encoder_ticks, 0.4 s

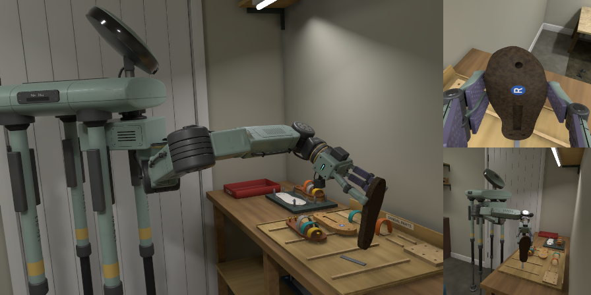R joints 65 109 -85 117 -130 91 -85, 805 -173 995, 64 -57 -52, -66 -75 1, 69. Torso joints 600. Base. Camera 590 -1091 1259, -15 98 -15, 99 14 -6
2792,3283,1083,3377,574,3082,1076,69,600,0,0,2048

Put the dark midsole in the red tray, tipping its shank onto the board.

2733,3290,1153,3309,758,3179,1123,50,600,0,0,2048
